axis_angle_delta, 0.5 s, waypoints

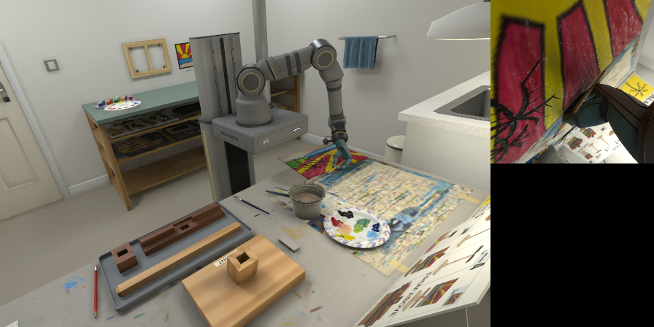R 304 199 14, 14 -92 -36, 83 31 -47, 0, tips 13 35 105, 17 44 105, 3 46 106. Base. Camera 895 -626 551, -74 50 -45, 59 80 -10

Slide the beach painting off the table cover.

position: 1.6 0.7 1.0; rotation: -0.15 0.11 -0.98 0.5; thumb: -0.2 0.7 -0.2; index: 0.0 -0.2 -0.1; middle: 0.1 -0.5 -0.3
base: 0.0 0.0 0.0
